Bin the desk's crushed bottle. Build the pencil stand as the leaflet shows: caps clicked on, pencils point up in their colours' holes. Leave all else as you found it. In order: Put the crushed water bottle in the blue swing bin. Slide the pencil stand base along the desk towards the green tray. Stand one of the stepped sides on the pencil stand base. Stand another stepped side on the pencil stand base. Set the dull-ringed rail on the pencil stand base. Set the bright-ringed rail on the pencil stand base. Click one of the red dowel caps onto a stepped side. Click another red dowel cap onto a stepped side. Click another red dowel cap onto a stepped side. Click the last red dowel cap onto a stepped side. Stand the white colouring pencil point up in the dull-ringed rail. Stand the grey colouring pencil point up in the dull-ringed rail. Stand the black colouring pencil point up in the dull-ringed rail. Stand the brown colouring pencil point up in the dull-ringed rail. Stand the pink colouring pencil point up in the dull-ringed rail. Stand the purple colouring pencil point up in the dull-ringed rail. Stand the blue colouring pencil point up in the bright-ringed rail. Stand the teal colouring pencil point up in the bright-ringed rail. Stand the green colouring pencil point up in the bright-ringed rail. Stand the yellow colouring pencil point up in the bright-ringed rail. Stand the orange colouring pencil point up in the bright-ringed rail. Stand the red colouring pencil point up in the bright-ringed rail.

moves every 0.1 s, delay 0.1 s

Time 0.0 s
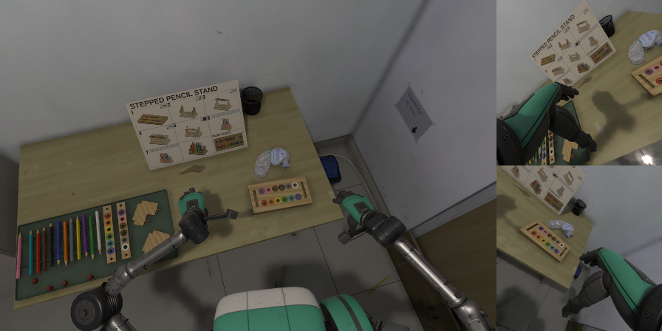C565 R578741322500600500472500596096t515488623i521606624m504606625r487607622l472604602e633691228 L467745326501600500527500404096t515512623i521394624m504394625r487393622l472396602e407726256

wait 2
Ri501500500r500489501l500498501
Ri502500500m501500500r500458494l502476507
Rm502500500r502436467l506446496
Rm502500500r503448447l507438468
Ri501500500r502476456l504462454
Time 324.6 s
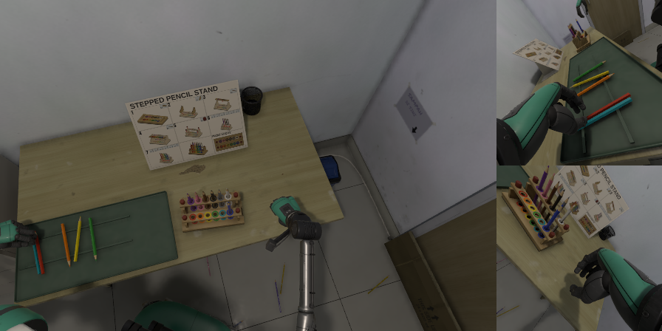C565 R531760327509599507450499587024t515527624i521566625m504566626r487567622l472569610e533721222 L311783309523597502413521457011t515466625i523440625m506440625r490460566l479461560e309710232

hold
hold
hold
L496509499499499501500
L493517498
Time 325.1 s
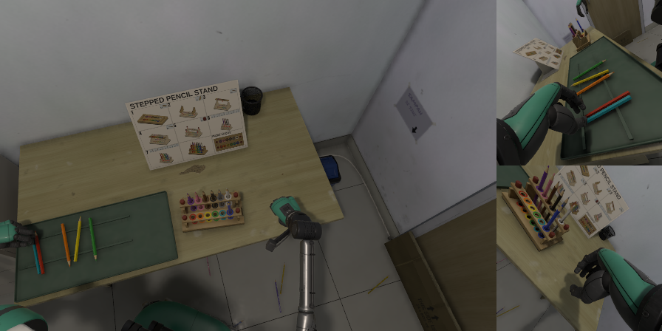C565 R531760327509599507450499587024t515527624i521566625m504566626r487567622l472569610e533721222 L310783309522597502413521456011t515466625i523440625m506440625r490460566l479461560e309710233

L494516499
L498509500
L501504501
L503502501
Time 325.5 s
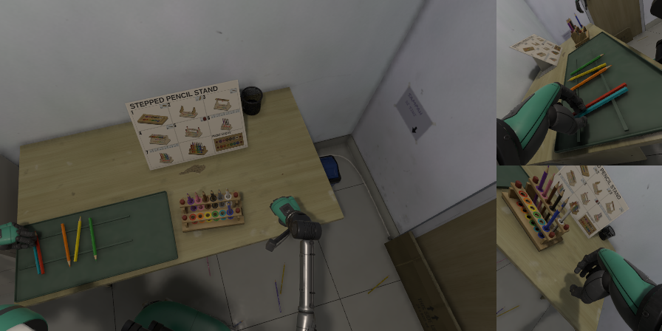C565 R531760327509599507450499587024t515527624i521566625m504566626r487567622l472569610e533721222 L308789308522598501413520456011t515466625i523440625m506440625r490460566l479461560e310712235

L504502501
L503503501
L502503501
L502504501
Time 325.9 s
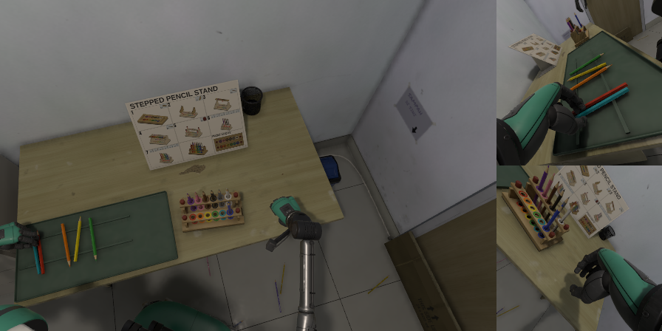C565 R531760327509599507450499587024t515527624i521566625m504566626r487567622l472569610e533721222 L309790309522598501413520456011t515466625i523440625m506440625r490460566l479461560e310712235

L502503501
L501503501
hold
hold
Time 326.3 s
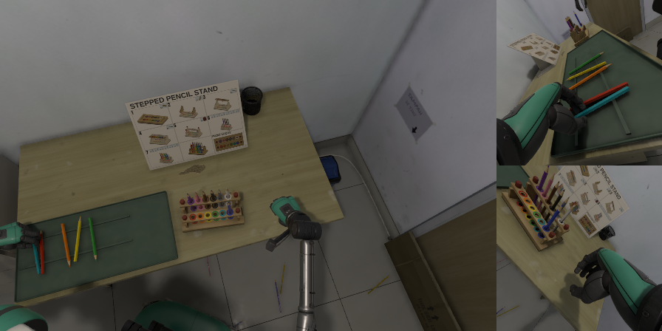C565 R531760327509599507450499587024t515527624i521566625m504566626r487567622l472569610e533721222 L310792309522598501413520456011t515466625i523440625m506440625r490460566l479461560e310713236

hold
Lt500494500i500505500m500504500
hold
Lt500494500i500505500m500504500
L500500499t500496498i500502499m500501499r500500499l500500499
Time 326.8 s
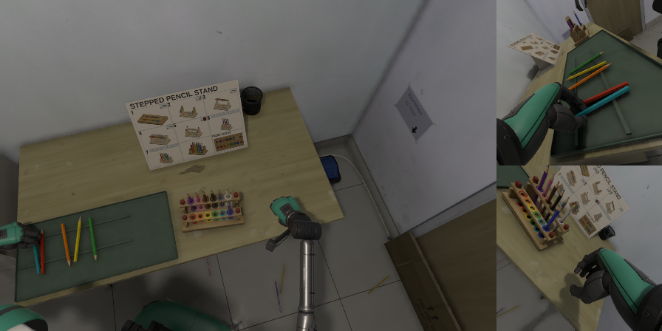C565 R531760327509599507450499587024t515527624i521566625m504566626r487567622l472569610e533721222 L310792310522598501413520456007t515464625i524443626m506442626r490460566l479461560e310713236

Lt501493497i499502498m500502498r500500497l500500497
Ll501500497
Lt501492498i499505499m500505499r500500497
Lr500500497l501499497
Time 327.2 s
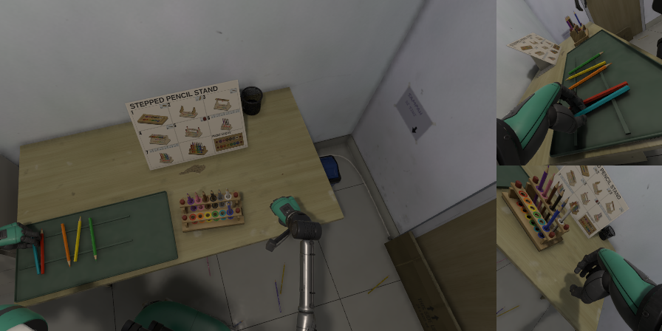C565 R531760327509599507450499587024t515527624i521566625m504566626r487567622l472569610e533721222 L310792309522598501413520456006t515463624i523442625m507441625r490460563l479461557e310713236

hold
hold
Lm499504498r500499498l500499498
L501492500t501490497i499506498m499505498r500499498
L503477500t501489497r500499498l500499498
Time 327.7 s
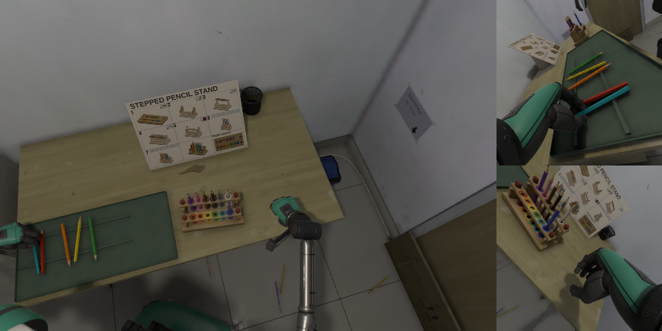C565 R531760327509599507450499587024t515527624i521566625m504566626r487567622l472569610e533721222 L310792309522598501413520456006t515463625i524443626m507442626r490459560l479459554e310712235

L514465502504501500500r500499498l500499498
L532462504509503500500r500499498
L547465505512505501500e505505467
L555470506514506501500r500499498l500500499e511515469
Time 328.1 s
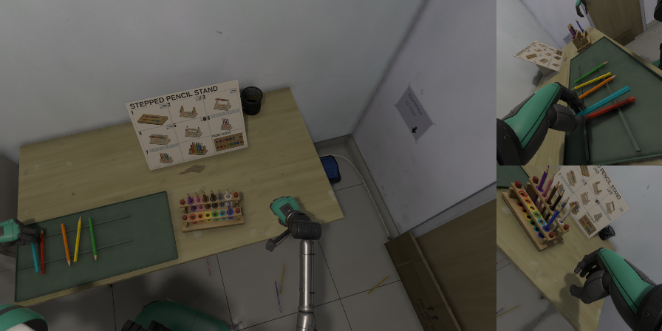C565 R531760327509599507450499587024t515527624i521566625m504566626r487567622l472569610e533721222 L319778311521597509411523460005t515463625i524443626m506442626r490458557l478458552e309709224

L558474507516506501500e512516475
L559476508516506501500
L560478507516506501500
L561480507516506500500
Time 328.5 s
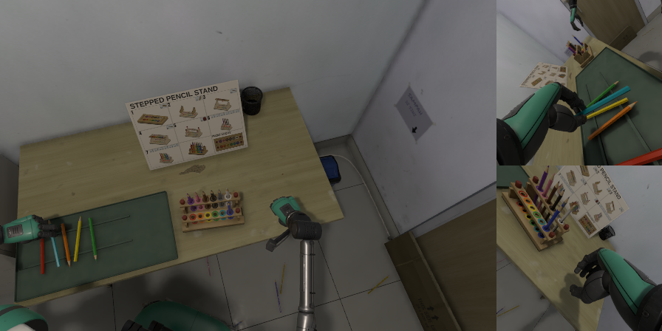C565 R531760327509599507450499587024t515527624i521566625m504566626r487567622l472569610e533721222 L340768314520595526408527471005t515463625i524443626m506442626r490457556l478458551e312714217

L561481507517506500500
L561483507517506500500
L561485508517506501500
L562486508517506501500
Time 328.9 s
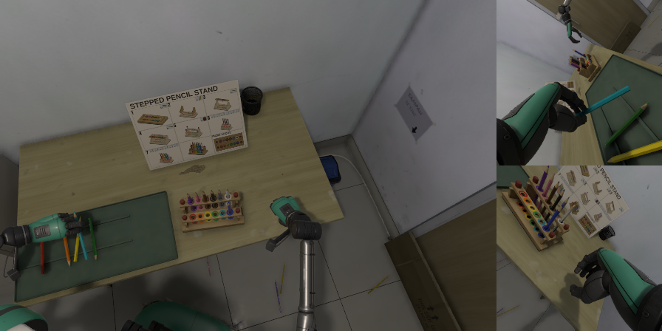C565 R531760327509599507450499587024t515527624i521566625m504566626r487567622l472569610e533721222 L368759318522585548406531488005t515463625i524443626m506442626r490457556l478458551e315717216

L562487508516506501500
L562488508517507501500
L561488508517507501500
L561488508517506501500e505513535
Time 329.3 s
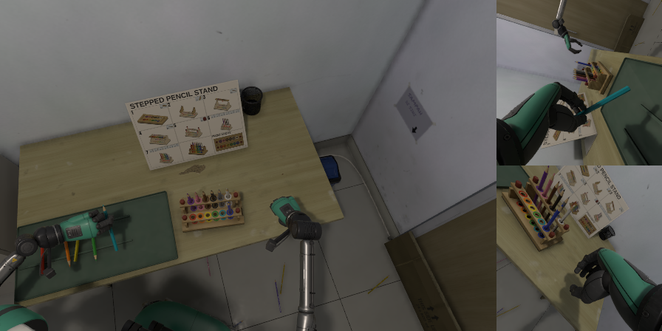C565 R531760327509599507450499587024t515527624i521566625m504566626r487567622l472569610e533721222 L391754322524574563405530501005t515463625i524443626m506442626r490457556l478458551e314719223

L561489508517506501500e514523534
L560489509517506501500e526533531
L560490510517506501500e535537528
L561492510517507502500
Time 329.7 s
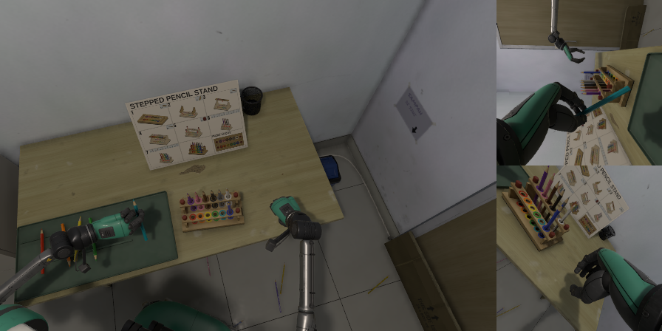C565 R531760327509599507450499587024t515527624i521566625m504566626r487567622l472569610e533721222 L420747327530555578405525518005t515463625i524443626m506442626r490457556l478458551e325733239

L562494510517507502500
L562496510517507502500
L562499510517506502500e545520526
L563501510517506502500
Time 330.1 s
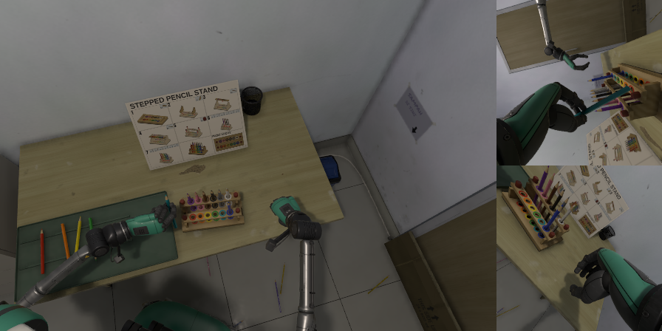C565 R531760327509599507450499587024t515527624i521566625m504566626r487567622l472569610e533721222 L447743331536535586407517532005t515463625i524443626m506442626r490457556l478458551e344745248

L563502510517507502500
L563504511517507502500t501490497m500506497
L553508510514506502500
L535516506509504502500
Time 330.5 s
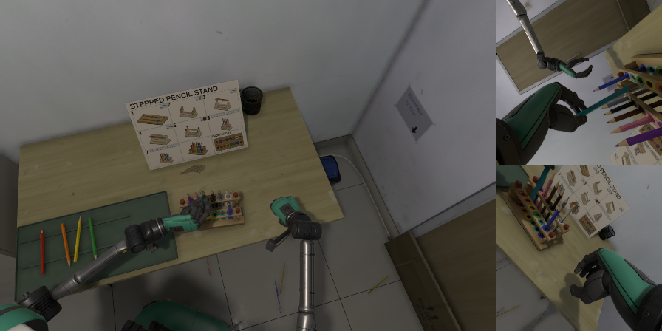C565 R531760327509599507450499587024t515527624i521566625m504566626r487567622l472569610e533721222 L473742335543514589410506543005t515463625i524443626m507442626r490457556l478458551e362747259

L518519503505503502500
L506516501
L500510501
L500506500500500500500
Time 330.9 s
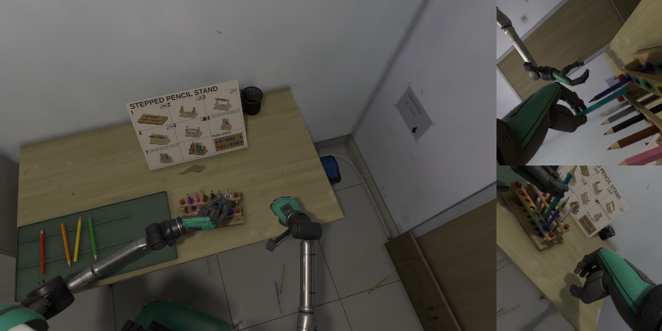C565 R531760327509599507450499587024t515527624i521566625m504566626r487567622l472569610e533721222 L480748336546509589411502546005t515463625i524443626m507443625r490457556l478458551e364746263

hold
hold
hold
hold
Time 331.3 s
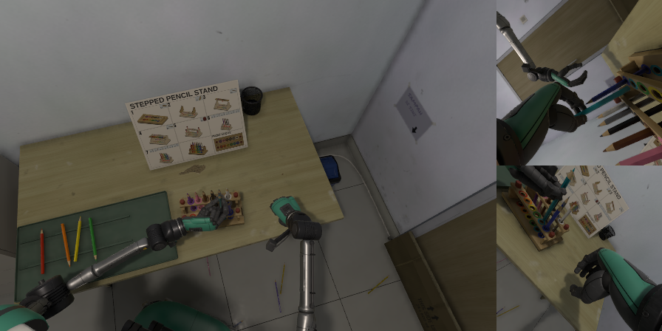C565 R531760327509599507450499587024t515527624i521566625m504566626r487567622l472569610e533721222 L481749336546509589411502546005t515463625i524443626m507443625r490457556l478458551e364746263

hold
L499504498499500499500
L498509497
L498511497
L500509499
L500505500
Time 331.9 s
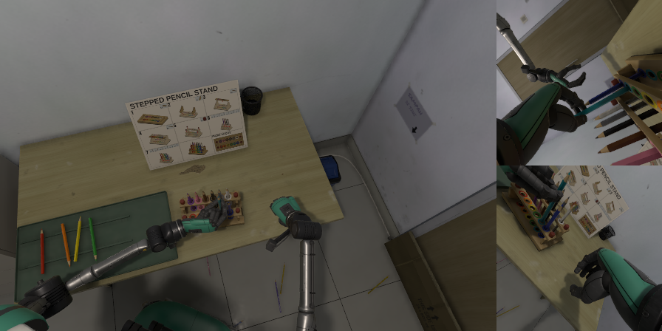C565 R531760327509599507450499587024t515527624i521566625m504566626r487567622l472569610e533721222 L480752335546509589411503545005t515463625i524443626m507443625r490457556l478458551e363746262

L500502500
hold
hold
hold
L500512500
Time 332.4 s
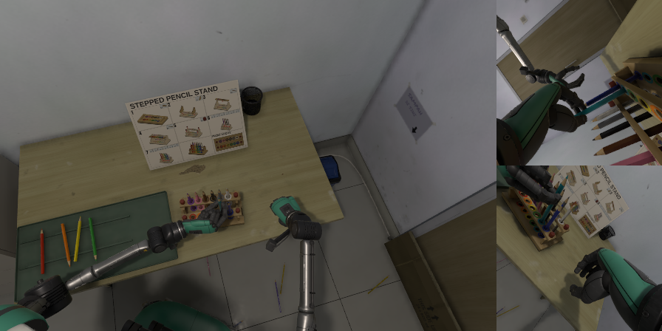C565 R531760327509599507450499587024t515527624i521566625m504566626r487567622l472569610e533721222 L480753335546509589411503546005t515463625i524443626m507443625r490457556l478458551e363746263

L500523500
L500525500
L500519500
L500514499
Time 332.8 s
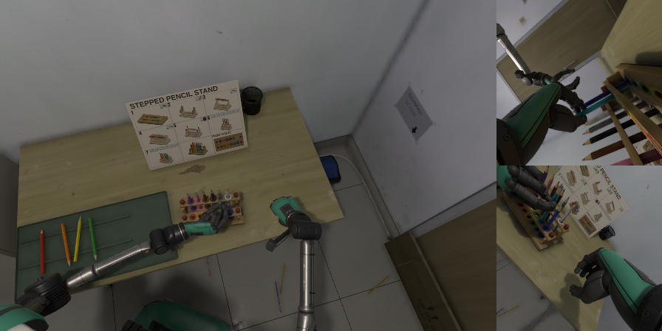C565 R531760327509599507450499587024t515527624i521566625m504566626r487567622l472569610e533721222 L480761335546509589411503545005t515463625i524443626m507443625r490457556l478458551e362745265

L500510499
L500507500
hold
hold
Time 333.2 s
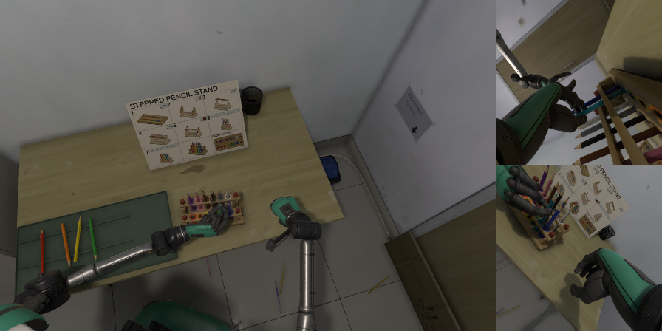C565 R531760327509599507450499587024t515527624i521566625m504566626r487567622l472569610e533721222 L480765335546509589411503545005t515463625i524443626m507443625r490457556l478458551e362744266

hold
Lt501495499i499503499m499503499
L499500499t499500500i500501500m500501500
Lt500501500i500499500m500499500
Lt500501500i500498500m500498500
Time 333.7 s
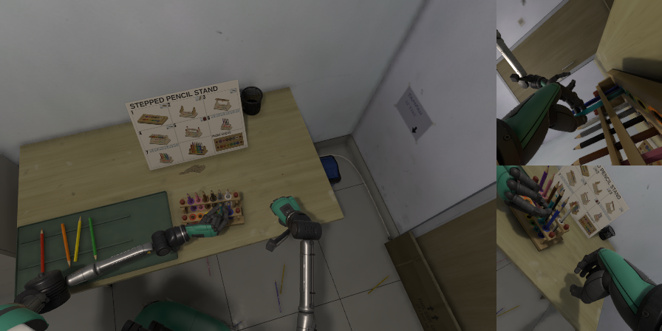C565 R531760327509599507450499587024t515527624i521566625m504566626r487567622l472569610e533721222 L480765335546509589411503545007t515464625i524442626m507442626r490457556l478458551e362744266

L500500500t500502500i500497500m500497500
Lt500502500i500497500m500497500
Lt500504500i500496500m500497500r500500503l501502502
Lt500502499i500498499r500501504l501503503
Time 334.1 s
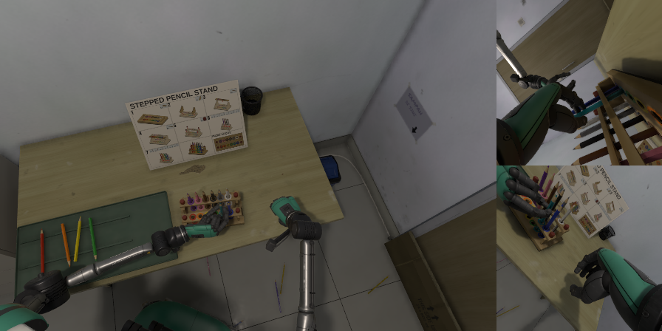C565 R531760327509599507450499587024t515527624i521566625m504566626r487567622l472569610e533721222 L480766335546509589411503545013t515467625i524439626m507439626r490457556l478458551e362744266

Lr500502507l500502505
hold
Lr499500503l500500502
Lr500500502l501500502
